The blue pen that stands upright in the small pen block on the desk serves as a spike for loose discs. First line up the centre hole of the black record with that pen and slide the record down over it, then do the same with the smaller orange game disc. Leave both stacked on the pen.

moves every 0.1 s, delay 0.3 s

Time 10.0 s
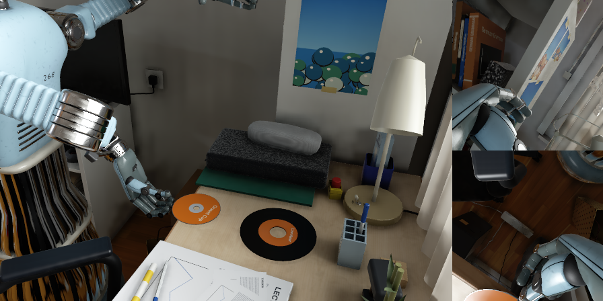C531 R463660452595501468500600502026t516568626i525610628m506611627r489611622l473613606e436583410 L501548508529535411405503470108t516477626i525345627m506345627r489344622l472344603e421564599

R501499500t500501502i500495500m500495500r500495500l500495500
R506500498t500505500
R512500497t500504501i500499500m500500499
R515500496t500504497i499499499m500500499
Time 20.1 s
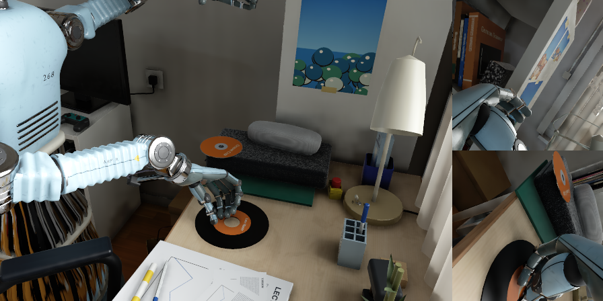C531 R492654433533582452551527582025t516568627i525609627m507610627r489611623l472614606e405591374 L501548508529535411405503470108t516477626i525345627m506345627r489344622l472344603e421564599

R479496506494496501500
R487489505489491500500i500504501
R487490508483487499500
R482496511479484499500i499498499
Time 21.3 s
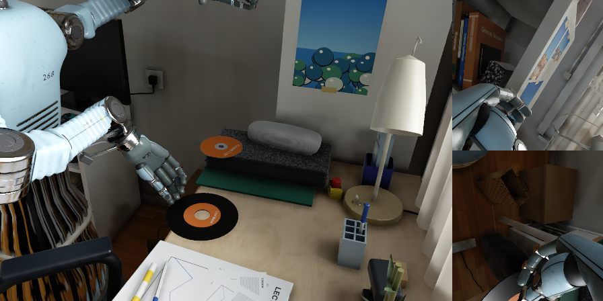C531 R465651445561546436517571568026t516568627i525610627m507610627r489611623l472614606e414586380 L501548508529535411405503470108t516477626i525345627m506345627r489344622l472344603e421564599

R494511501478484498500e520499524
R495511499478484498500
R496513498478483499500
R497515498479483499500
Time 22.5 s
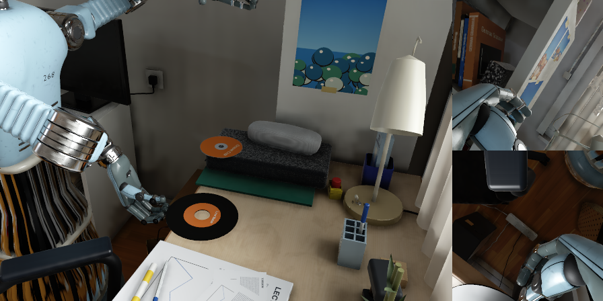C531 R460661448595500470500600500026t516568627i525610627m507610627r489611623l472614606e431588403 L501548508529535411405503470108t516477626i525345627m506345627r489344622l472344603e421564599

R513500497t500506500i499497499m500498499
R513500497t500501499i500499500l500499500
R513499496t500502500i500496500m500498500
R512499496t500506498i500494499m500497499
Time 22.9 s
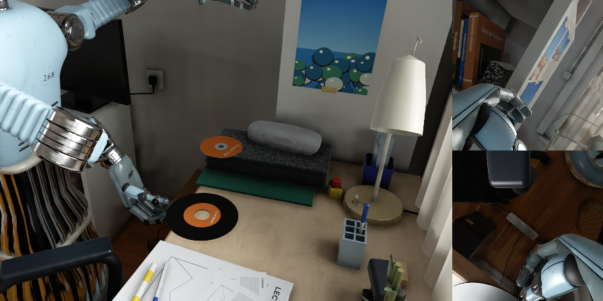C531 R462661447595500469500600500019t517572628i525607627m507608627r489607623l473610606e431588402 L501548508529535411405503470108t516477626i525345627m506345627r489344622l472344603e421564599

R507500498t499497501i500499500m500499500
Rt499495500
Rm500500501
Rt500502499i500495501m500496501r500495500l500495500
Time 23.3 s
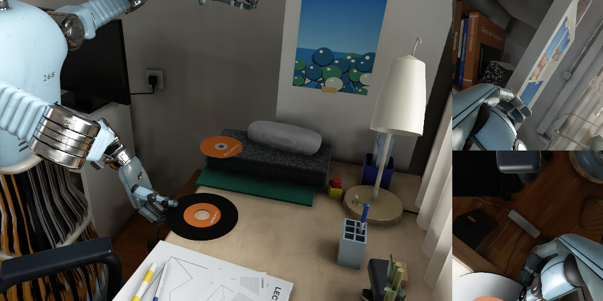C531 R468661446595500469500600500011t517577627i525604627m507606627r489606623l473609607e431585401 L501548508529535411405503470108t516477626i525345627m506345627r489344622l472344603e421564599

Ri500495500
Rt500507499i500495500m500495500r500495500l500495500
Rt500501500i500495500m500495500r500495500l500495500
Ri500495500m500495500r500495500l500495500
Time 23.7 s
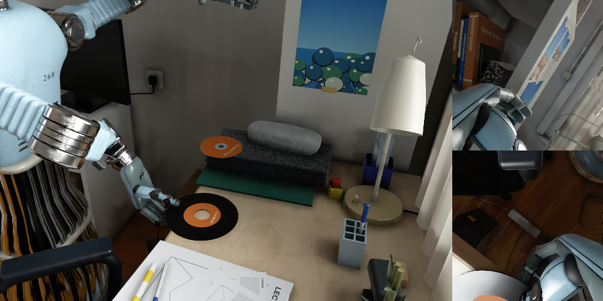C531 R469661446595500469500600500012t516574627i525602628m507603627r489603623l473606607e431585401 L501548508529535411405503470108t516477626i525345627m506345627r489344622l472344603e421564599

Ri500495500m500495500r500495500l500495500
R500499500t500502500m500496500l500496500
Rt500505499r500498500
Rt500505499
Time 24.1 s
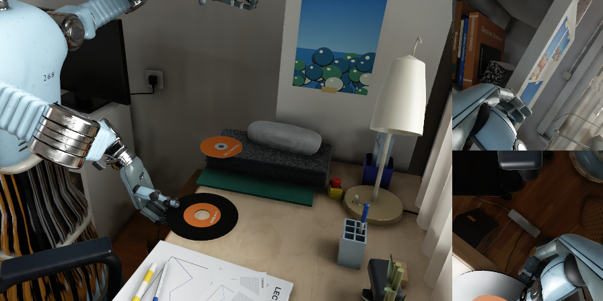C531 R468661446595500469500600500004t516576627i525596628m507598627r489598623l472600607e431585401 L501548508529535411405503470108t516477626i525345627m506345627r489344622l472344603e421564599

Ri499498500r500496500l500496500
R500499500t501507498i499495499m500497499
R500494500t501511496i498492497m499495498r500498499
R500488500t502513495i498492497r500498499
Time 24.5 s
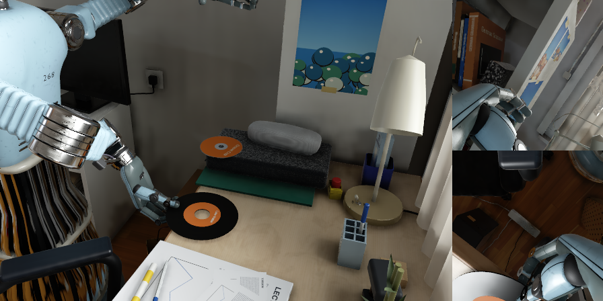C531 R469661446595500469500600500000t516578626i525594628m507594628r489594623l472597607e431585401 L501548508529535411405503470108t516477626i525345627m506345627r489344622l472344603e421564599

R499486499t502513495i498491497m500495499
R499486499
R500491500
Rt501513495m499495498
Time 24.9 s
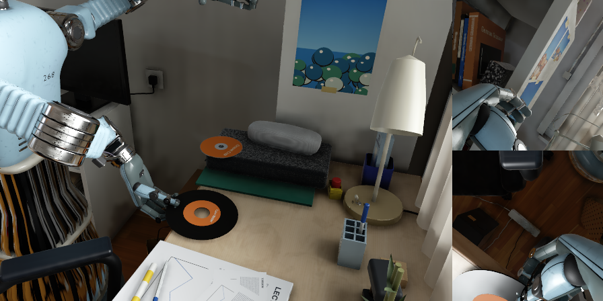C531 R469658446595500469500600500000t516579626i524593627m506593627r489592622l472593607e431584400 L501548508529535411405503470108t516477626i525345627m506345627r489344622l472344603e421564599

hold
hold
R507489497
R515477495499499500500
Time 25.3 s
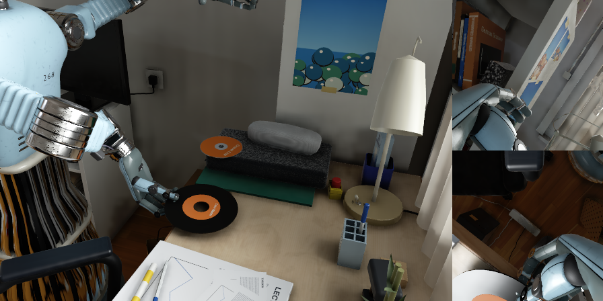C531 R468654446595500469500600500000t516579626i525592627m507593627r489592622l472593607e431581400 L501548508529535411405503470108t516477626i525345627m506345627r489344622l472344603e421564599

R524466490499497500500
R531459485499496499500
R539460478499496499500
R543466472499496499500
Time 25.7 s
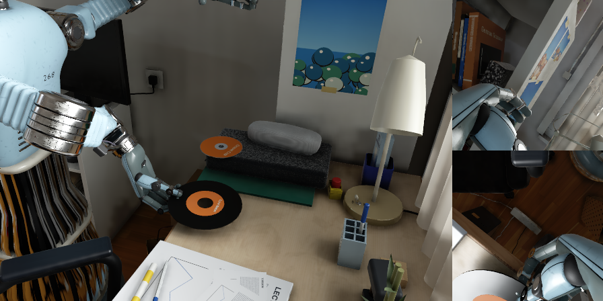C531 R472650445595500470500600500000t516579626i525592627m506593627r489592622l472593607e431577398 L501548508529535411405503470108t516477626i525345627m506345627r489344622l472344603e421564599

R545471468499496499500
R546475466499496499500e485477487
R546476466499496499500e488481491
R547477466499496499500
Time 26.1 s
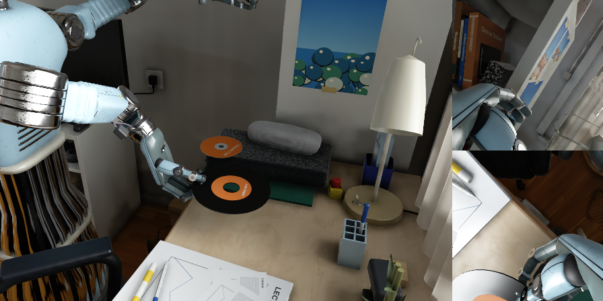C531 R490632434597499476501600498000t516579626i525592627m506593627r489592622l472593607e423559388 L501548508529535411405503470108t516477626i525345627m506345627r489344622l472344603e421564599

R550482469499496500500
R554487474499497500500
R557494482500498499500
R558499487500498499500
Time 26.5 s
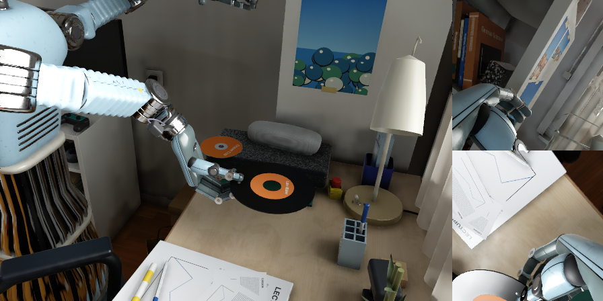C531 R508623421598498481502600497000t516579626i525592627m506593627r489592622l472593607e420554386 L501548508529535411405503470108t516477626i525345627m506345627r489344622l472344603e421564599

R553503491
R546504494499499500500
R536505497
R525506498
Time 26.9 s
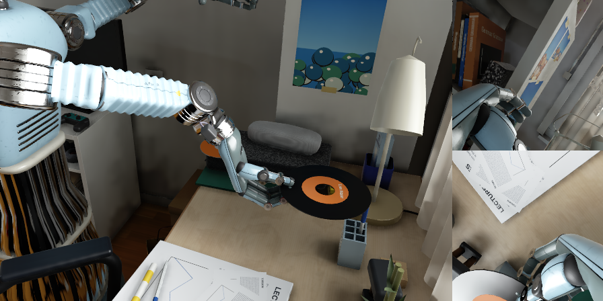C531 R533619412599497485502600497000t516579626i525592627m506593627r489592622l472593607e427557393 L501548508529535411405503470108t516477626i525345627m506345627r489344622l472344603e421564599

R512505499
R503503501
hold
hold
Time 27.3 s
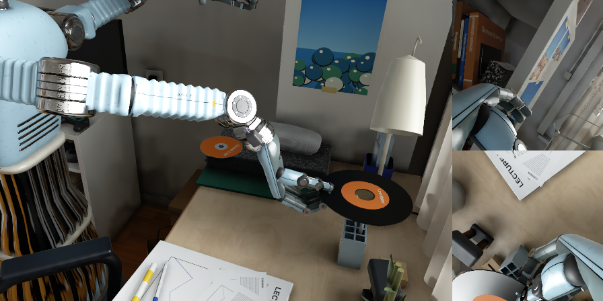C531 R551621410599498486502600496000t516579626i525592627m506593627r489592622l472593607e436567407 L501548508529535411405503470108t516477626i525345627m506345627r489344622l472344603e421564599

hold
hold
hold
hold
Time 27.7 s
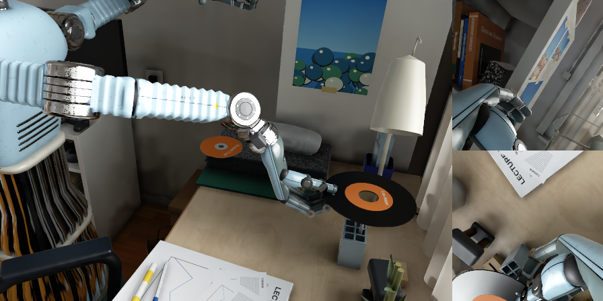C531 R551621410599497486502600496000t516579626i525592627m506593627r489592622l472593607e436567408 L501548508529535411405503470108t516477626i525345627m506345627r489344622l472344603e421564599

hold
R498509501
R497519502501499500500
R498528502
R500531501
R500530501e503517509
